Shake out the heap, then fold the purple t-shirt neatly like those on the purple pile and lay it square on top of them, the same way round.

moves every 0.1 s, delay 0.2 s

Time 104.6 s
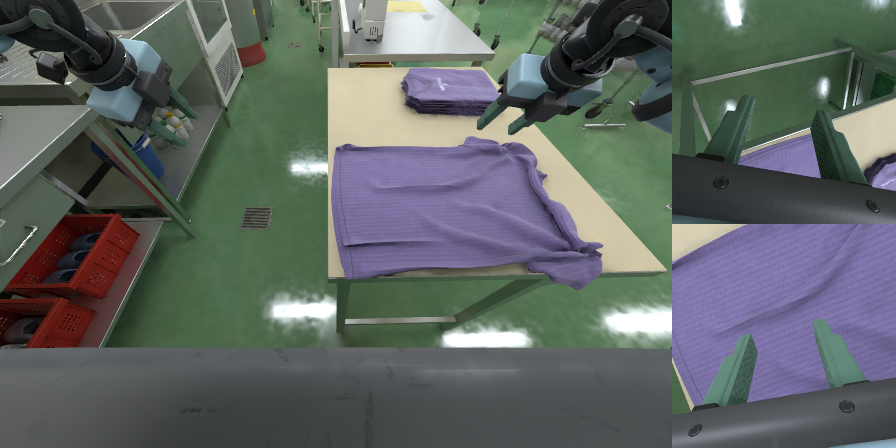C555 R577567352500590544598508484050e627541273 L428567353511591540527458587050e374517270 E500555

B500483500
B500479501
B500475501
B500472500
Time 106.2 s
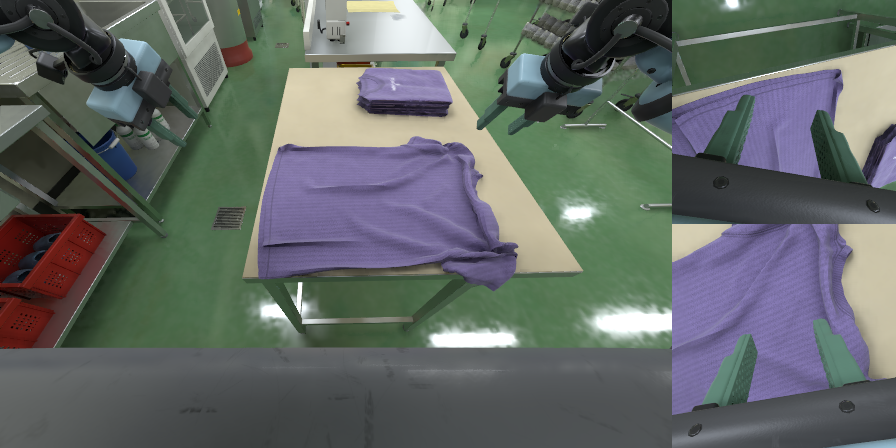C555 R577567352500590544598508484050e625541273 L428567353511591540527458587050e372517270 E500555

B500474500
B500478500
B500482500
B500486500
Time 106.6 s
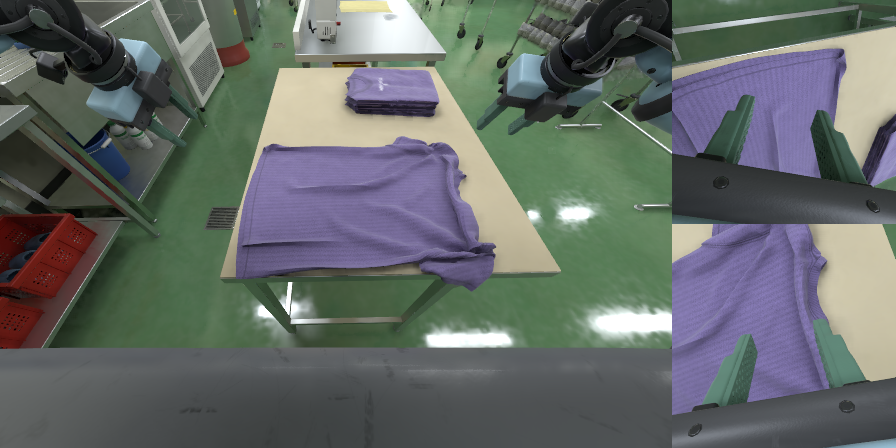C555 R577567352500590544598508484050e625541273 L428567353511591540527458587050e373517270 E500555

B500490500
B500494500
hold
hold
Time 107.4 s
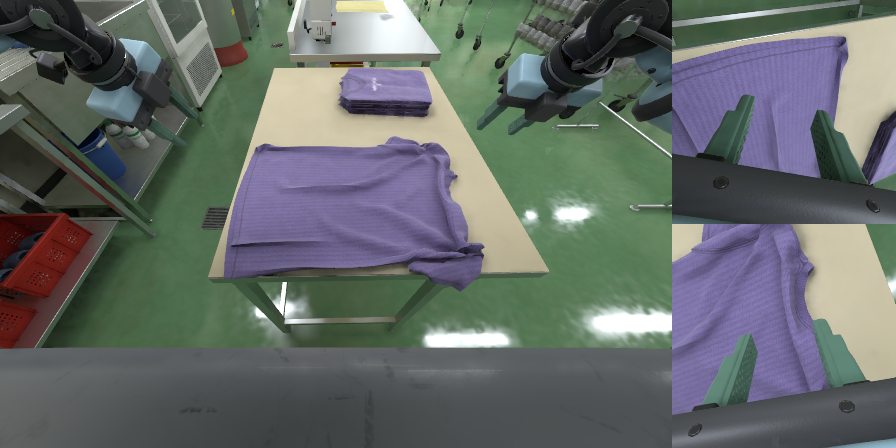C555 R577567352500590544598508484050e627541273 L428567353511591540527458587050e375517270 E500555

R506511504496512503500
R507513506496515504500
R507512506496515503500
R507513505496515503500
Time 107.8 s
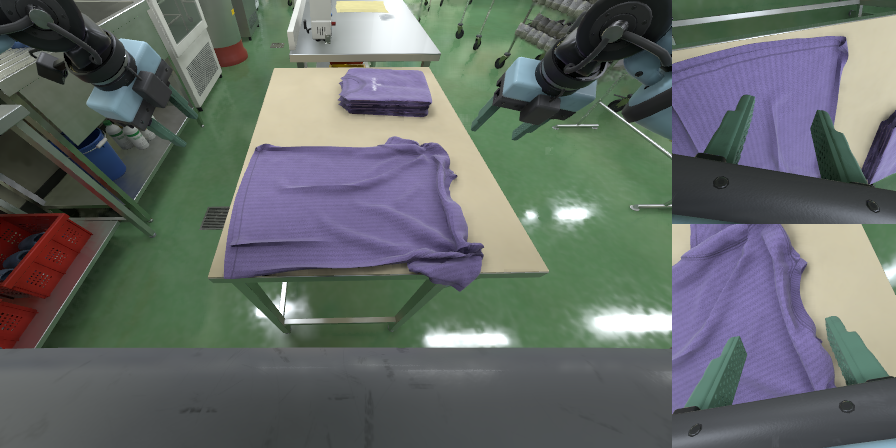C555 R579570353502591541596510472070e626542274 L428567353511591540527458587050e375517270 E500555

R507513504496515503500
R506513505495514503500
R506513505495514504500
R507513505496515504500
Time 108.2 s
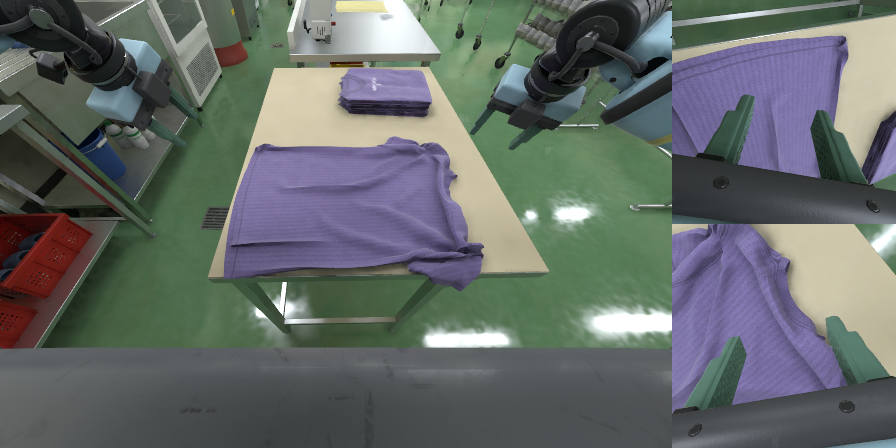C555 R582575355506594534586512451070e624543277 L428567353511591540527458587050e374517270 E500555

R507512505496515503500
R506512505496514503500
R506513505496514503500
R506513505496515503500
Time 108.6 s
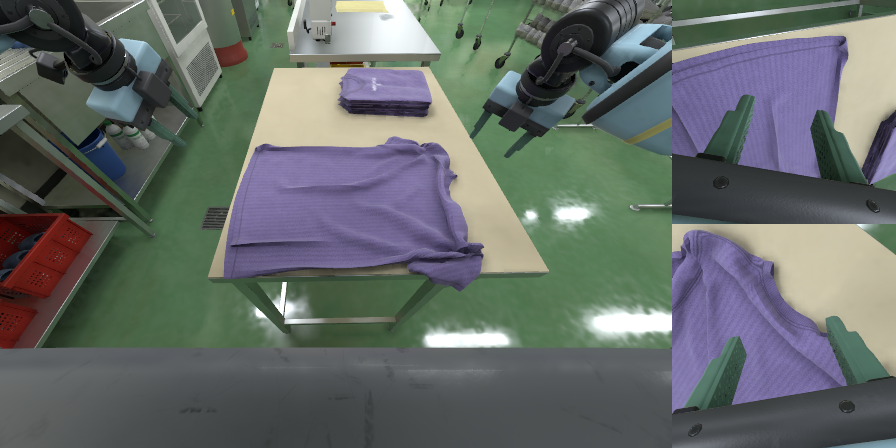C555 R585581358508596526572513432070e621545279 L428567353511591540527458587050e374517270 E500555

R506512505496515503500
R506512505496515504500
R506513504496514504500
R506513504496514503500
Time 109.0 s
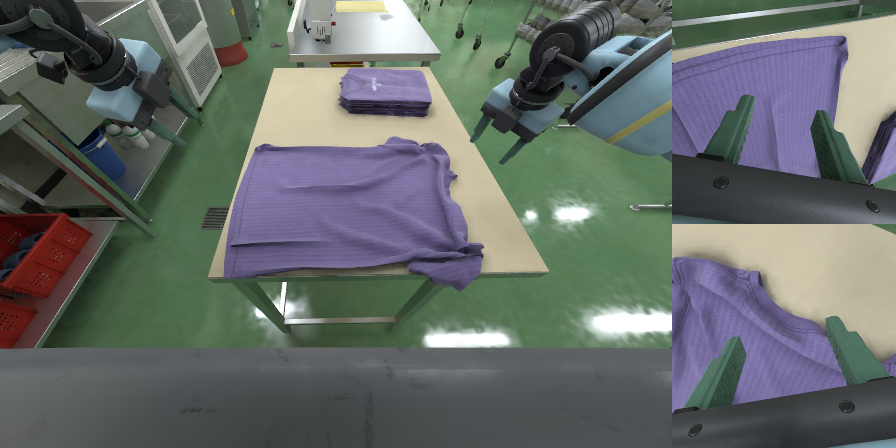C555 R588586360508598519555511417070e618547282 L428567353511591540527458587050e374517270 E500555

R506512505496515503500
R506512506496515503500
R506512505496514503500
R505512505496514503500
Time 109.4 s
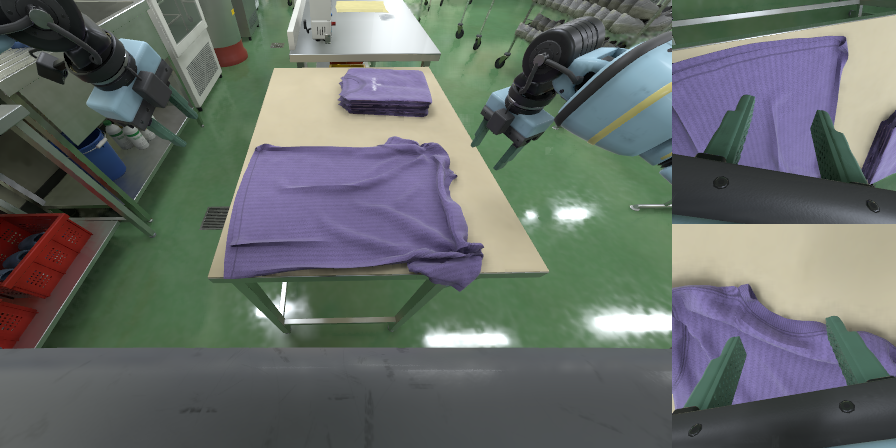C555 R590592362506599511534508406070e615549284 L428567353511591540527458587050e375517270 E500555

R506512505496515504500
R505512505496515504500
R505511505496513503500
R503507503497508501500
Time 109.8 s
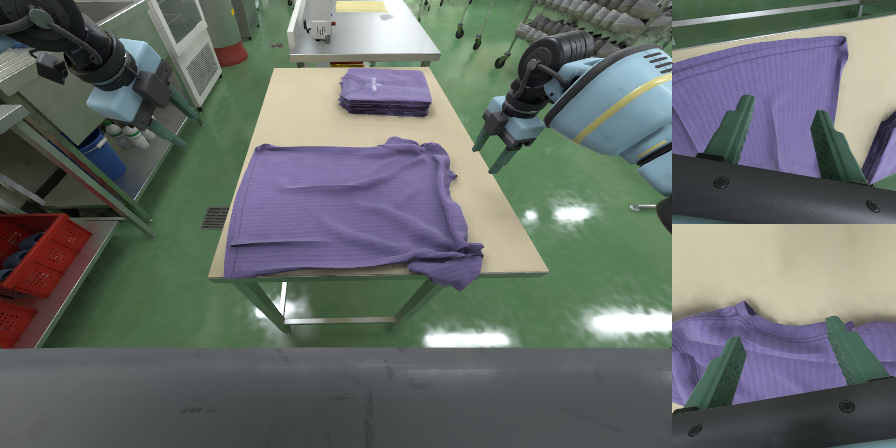C555 R593597364502600503513503401070e611551287 L428567353511591540527458587050e374517270 E500555

R501503501499503500500
hold
hold
R493510496500502500516
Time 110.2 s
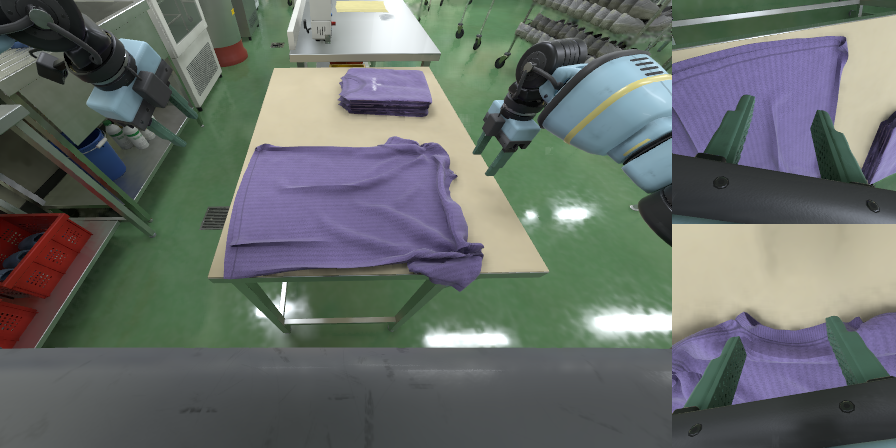C555 R594600365500600500502500400070e608552289 L428567353511591540527458587050e374517270 E500555

R486520492500504500500
R484524491500504500500
R486521492500504500500
R488519494500505501500
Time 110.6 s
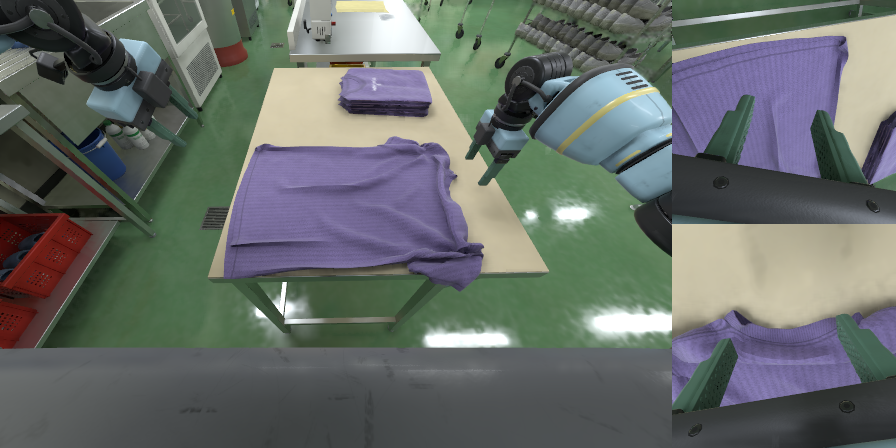C555 R590605363500600500499500400086e609554288 L428567353511591540527458587050e374517270 E500555

R491517496500504501500
R493515498500502500500
R494514499500501500500
R494513500
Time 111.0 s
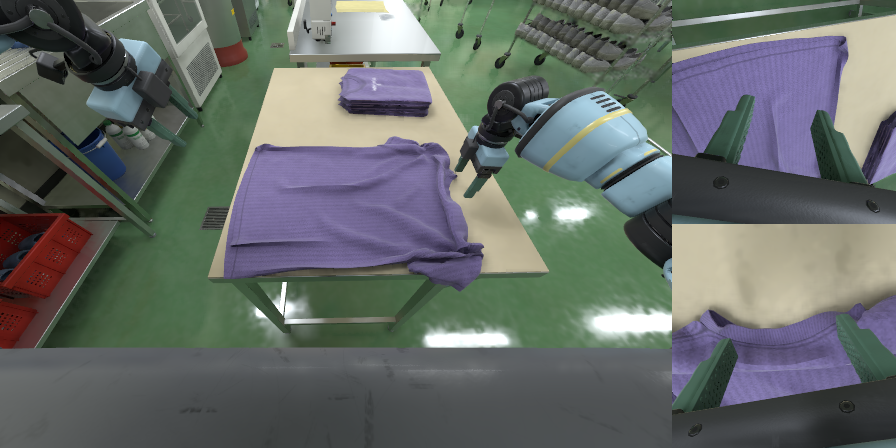C555 R585613360500600500493500400086e609559287 L428567353511591540527458587050e374517270 E500555

R495512500
R497510500
R498508500
R499505500
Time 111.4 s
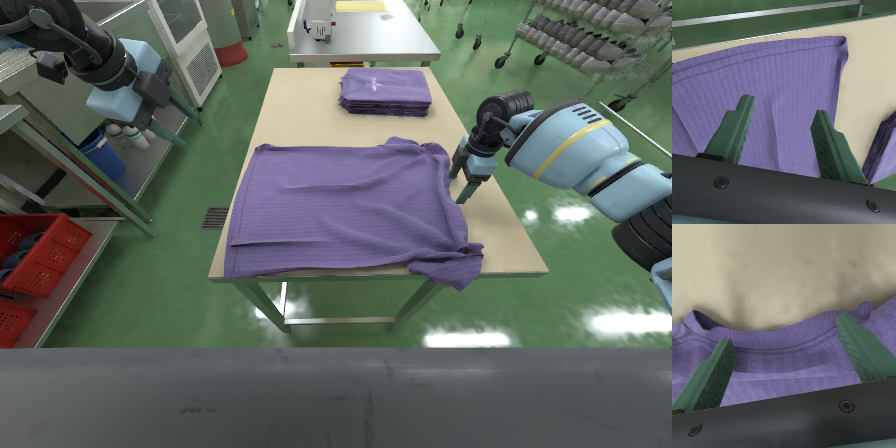C555 R583619360500600500492500400086e608562287 L428567353511591540527458587050e374517270 E500555

hold
hold
hold
R501502500e501497500
R500504500
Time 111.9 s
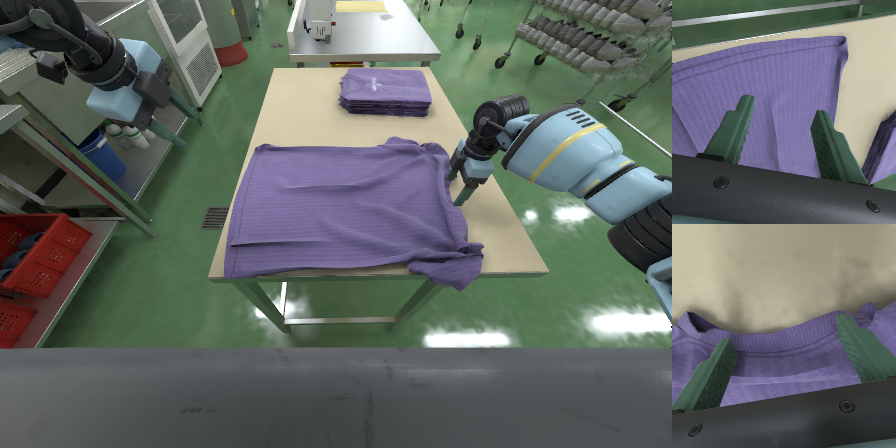C555 R583621360500600500492500400086e608563287 L428567353511591540527458587050e374517270 E500555

R500505500
R500506500
R500506500
R500505500
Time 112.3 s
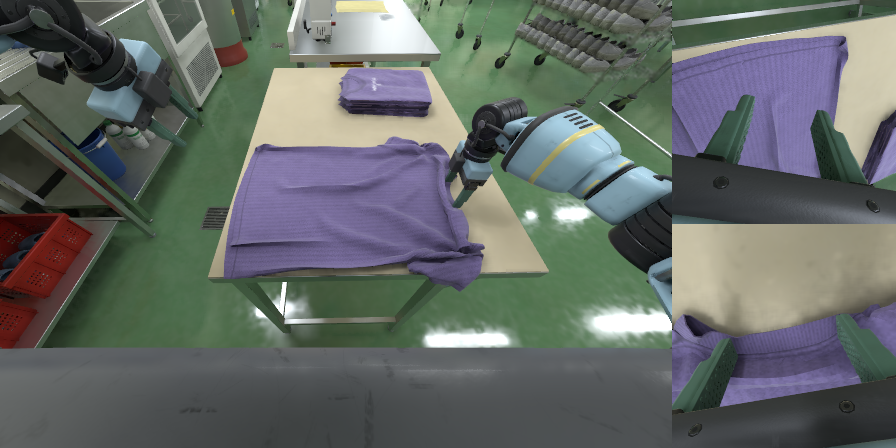C555 R583623360500600500492500400086e608562287 L428567353511591540527458587050e374517270 E500555

R500506500
R500506500
R500506500
R500500500
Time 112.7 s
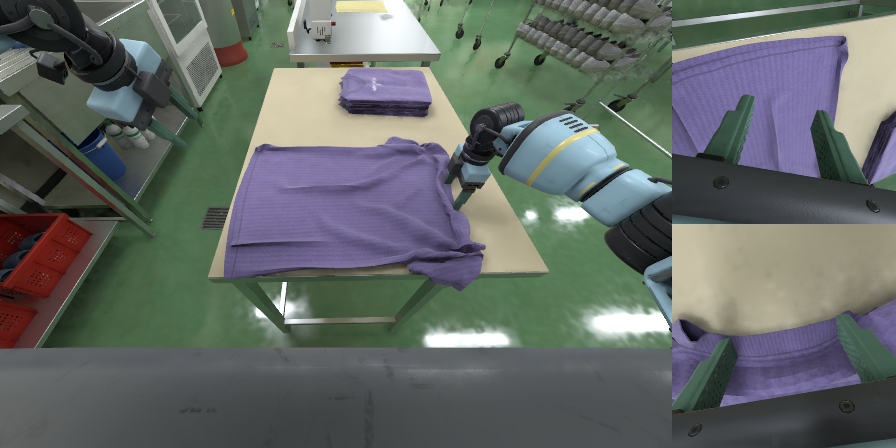C555 R583625360500600500492500400086e607563287 L428567353511591540527458587050e374517270 E500555

hold
hold
hold
hold
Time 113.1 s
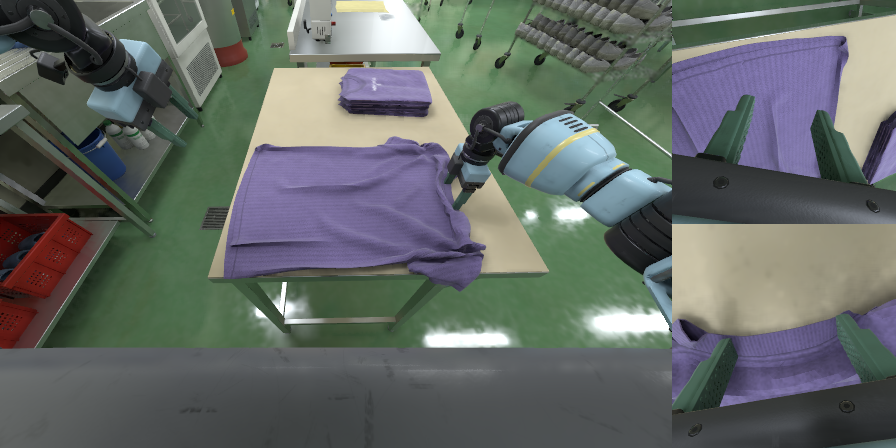C555 R583624360500600500492500400086e607563287 L428567353511591540527458587050e374517270 E500555

hold
R501501500
R504501500500499500500
R508501501500498500500
R510502501500498500500
R509502501501498500500
